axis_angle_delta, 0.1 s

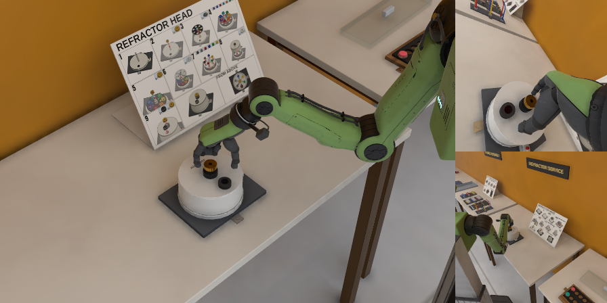R 563 -160 121, 0 0 -100, 100 -2 0, 47, tips 16 4 125, 15 89 126, 6 43 74, -10 41 66. Base. Camera 548 986 1286, -1 -71 -70, -100 0 1

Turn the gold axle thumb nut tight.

position: -1.7 -0.7 -0.1; rotation: 0.00 0.03 -1.00 1.3; gripper: 4.7; thumb: 0.0 0.0 0.0; index: 0.0 0.0 0.0; middle: 0.0 0.0 0.0; ring: 0.0 0.0 0.0
base: 0.0 0.0 0.0
